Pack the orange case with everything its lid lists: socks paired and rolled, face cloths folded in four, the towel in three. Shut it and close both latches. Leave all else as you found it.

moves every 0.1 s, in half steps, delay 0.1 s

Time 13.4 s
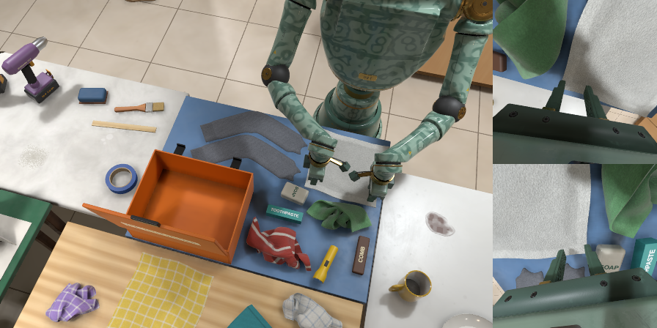C561 R553834418500600500481500402036e521775482 L599834402500600501519499598036e653778449

R500518500 L500518500
R501510501 L499512501
R500510500 L499510501
R500512500 L500510500
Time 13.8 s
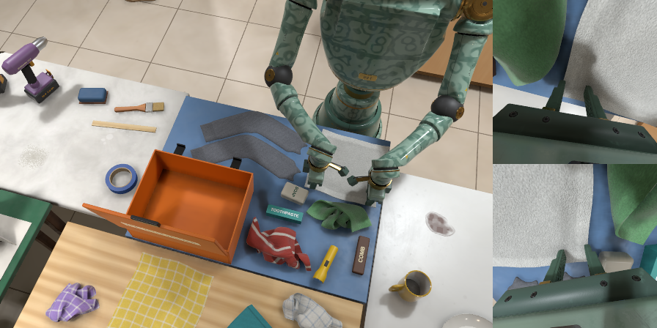C561 R553840417500600500481500402036e523776482 L598840402500600500519500598036e652778450

R500512500 L500510500
R500512500 L500508500
hold
hold
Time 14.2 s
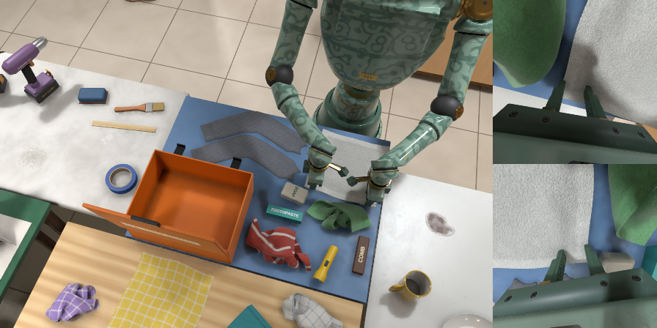C561 R553840417500600500481500402036e523775482 L598841402500600500519500598036e652778450

R500510500500500500490 L500508500500500500490
R500510500500500500490 L500508500500500500490
R499510501500500500495 L500508500500500500490
L503508500500500500496
hold
